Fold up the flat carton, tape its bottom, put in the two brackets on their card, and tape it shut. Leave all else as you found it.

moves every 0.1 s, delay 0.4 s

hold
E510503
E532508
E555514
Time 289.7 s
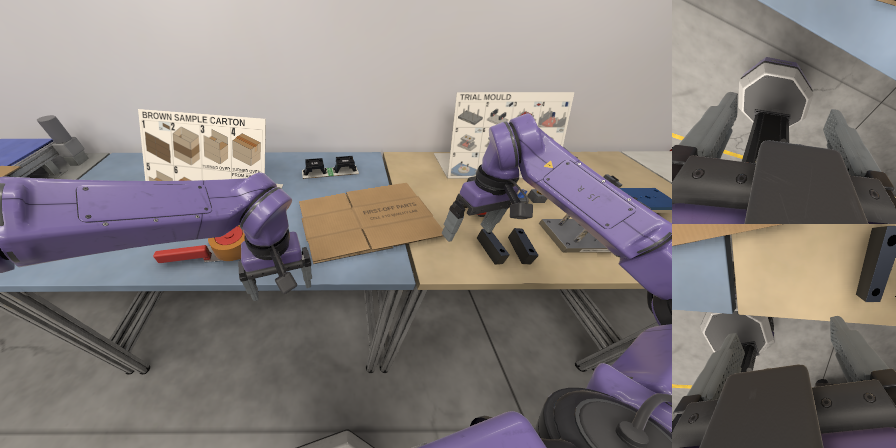C545 R577606350500600500596500527094e624577286 L475614319500600500596500527094e414532268 E484544

E563517
E549513
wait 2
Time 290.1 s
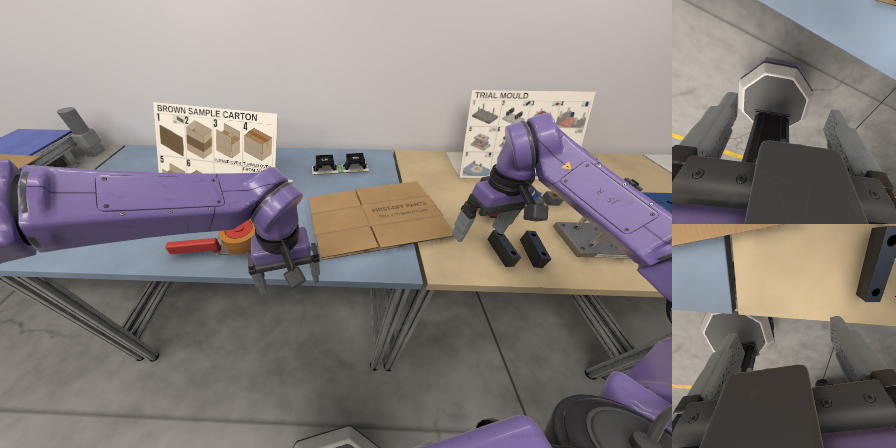C546 R590605342500600500599500517094e629577273 L484613321500600500599500517094e418531277 E490546

hold
hold
hold
hold
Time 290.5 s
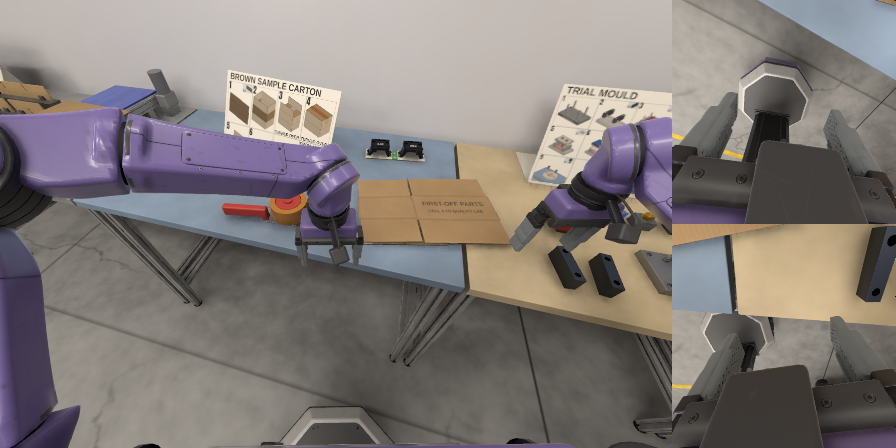C549 R607604326500600500600500500094e635576251 L500612324500600500600500501094e427530291 E500549

hold
R500497500 L500497500
R500491500e500492500 L500491500e500492500
R500484500e500483500 L500483500e500483500
R500476500e500476500 L500476500e500476500
R500469499e500474501 L499470499e500473499
R500468500e500474502 L500469499e499473499
R499470500e500474501 L500471500e499473499
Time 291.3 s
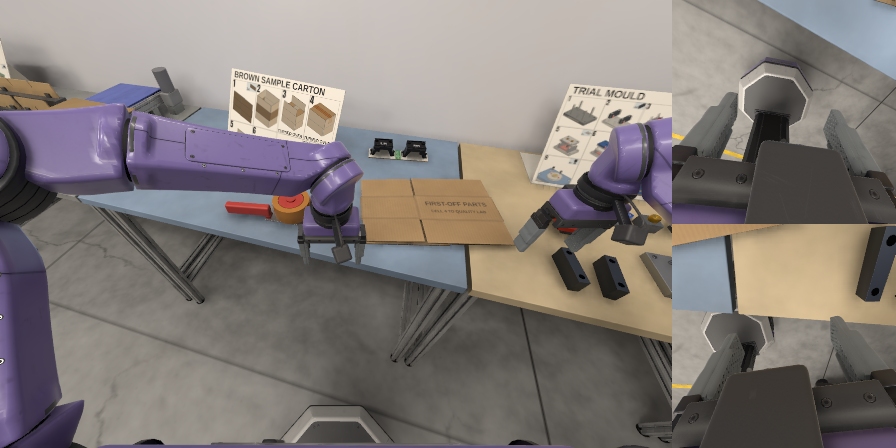C549 R608604326500600500600500500094e635575251 L500612324500600500600500500094e427529291 E500549

R499473500e500474500 L500474500e500474500
R500475500e500474500 L500475500e500474500
R500475500e500474500 L500475500e500474500
R500474500e500474500 L500474500e500474500
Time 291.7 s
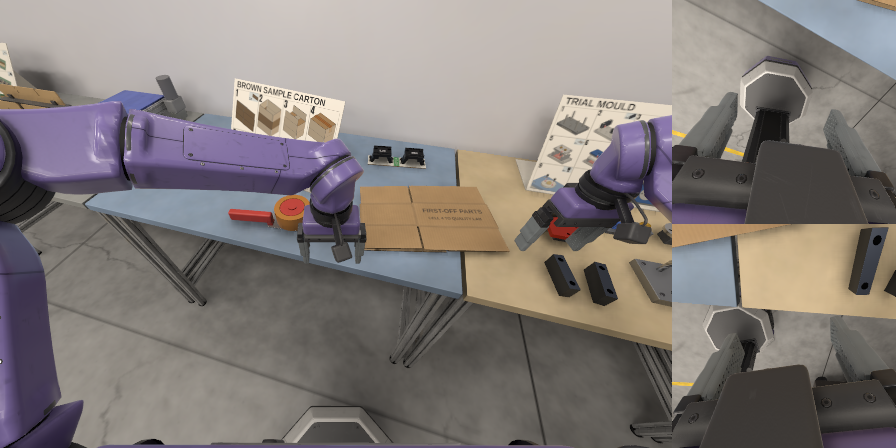C549 R608603326500600500600500500094e635575252 L500611323500600500600500500094e427529291 E500549

R500474500e500474500 L500474500e500474500
R500474500e500474500 L500474500e500474500
R500475500e500474499 L500475500e500474500
R500476500e500474499 L500476500e500475500
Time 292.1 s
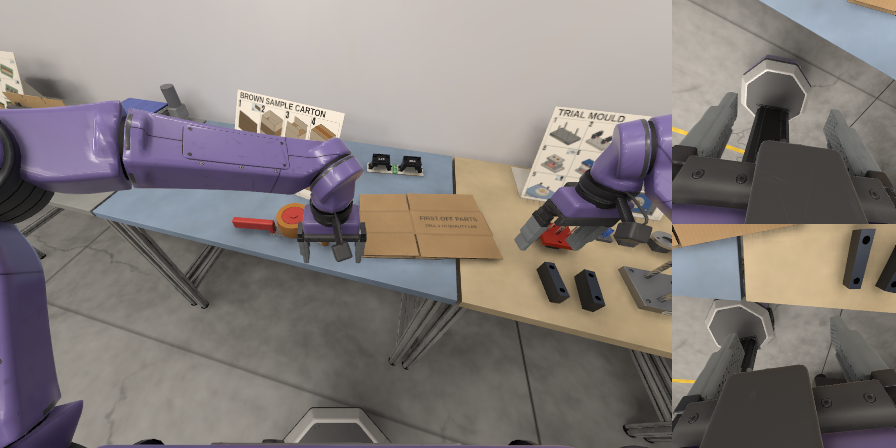C549 R608603326500600500600500500094e635574252 L500611324500600500600500500094e427528291 E500549

R500480500e500475498 L499480500e500477501
R500486500e500481498 L499486500e500482502
hold
hold
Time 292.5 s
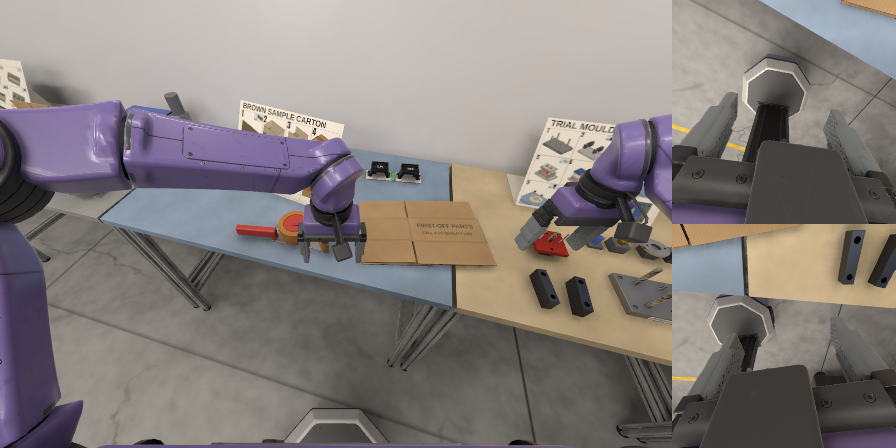C549 R608603326500600500600500500094e635574251 L500611324500600500600500500094e427529291 E500549

hold
hold
hold
R496502505508481489500 L499501500501496500497
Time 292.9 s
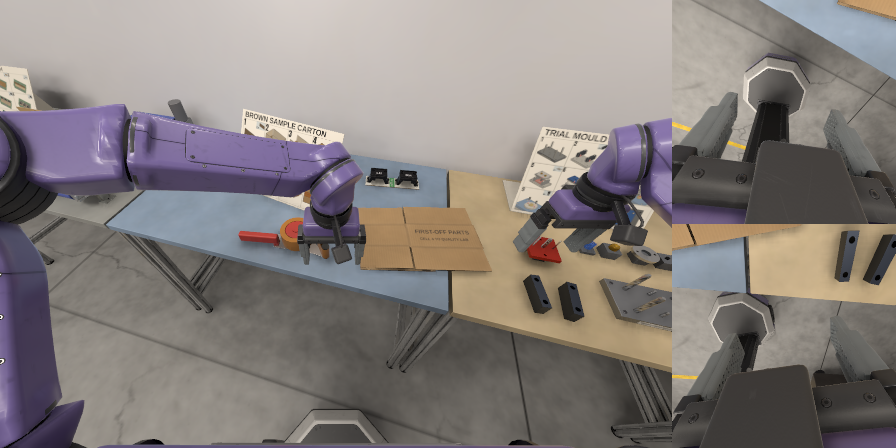C549 R608605326500600500600500500094e635576251 L500613324500600500600500500094e428530291 E500549

R492505512515461478497 L498504500501492500494
R488507517518447470500 L497507500501488500500
R485507519517445468495 L496507500501487500497
R484506518515446468500 L496507500502487500500
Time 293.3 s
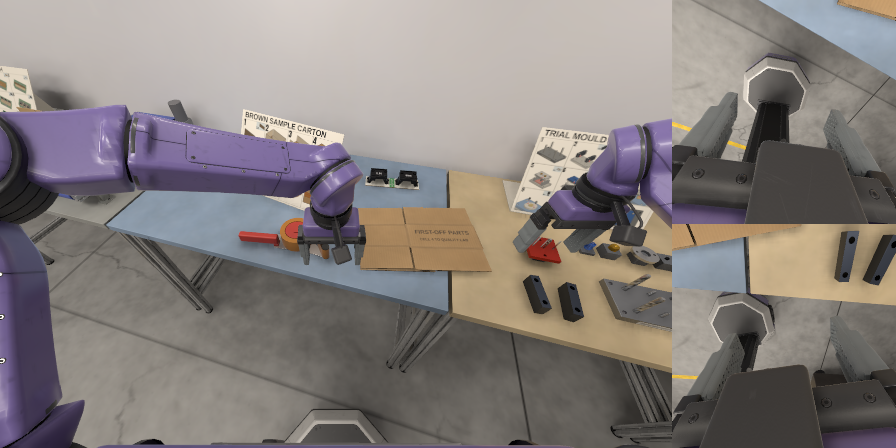C549 R608605326500600500600500501094e635576251 L500612324500600500600500500093e427530291 E500549

R483506519513448469500 L497507501502488500500
R483506522510450470500 L497507501502488500500
R483506526509452470497 L497507501501488499495
R483506530507454470500 L497507501501487499500
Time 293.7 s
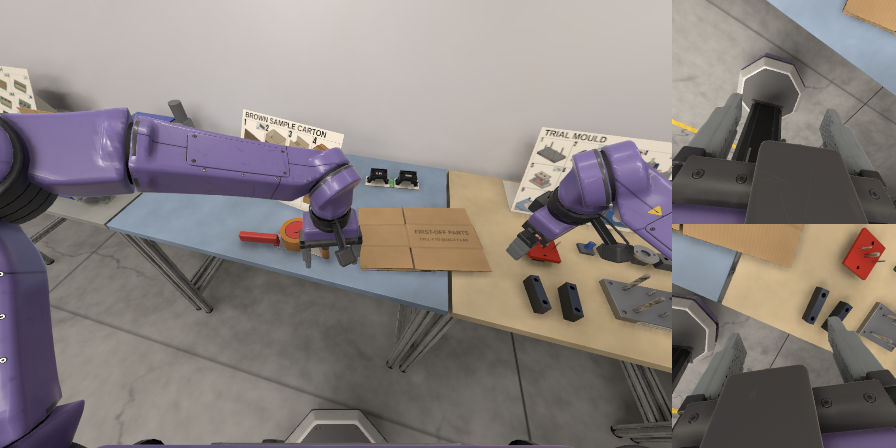C549 R604607332526592528577463552089e636575248 L499615324500600501599500514085e427530291 E500549

R483507531507455470500 L497508501501487499497
R482508530507457470500 L496508500502487500500
R482509526507458469497 L497507500502488500497
R481510521507460469500 L497506500502488500500
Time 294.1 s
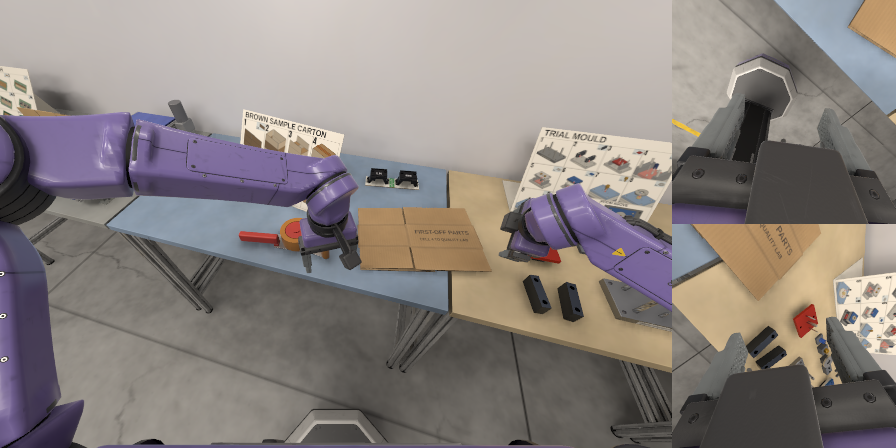C549 R598609340531576557518437575086e636575246 L498617324500600503596499528080e426531292 E500549

R479510517507461469500 L497507500502488499497
R478510513508462469500 L497507501501488499500
R477510509509463469497 L496508501501488499497
R476508505510464469500 L496507501501487499500e502498499
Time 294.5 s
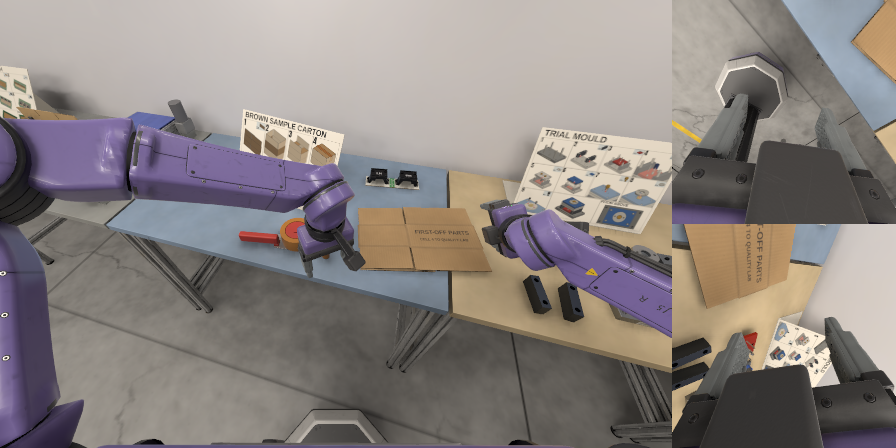C549 R592612350522561576456436564083e636576245 L497620324500600505590498543074e427531291 E500549

R475508501510464468500 L497507500502487499497
R474506498512465468500 L497507500502488499500
R474505496513466468497 L497507500502488499497
R474505500515466468500 L497507501502488499500
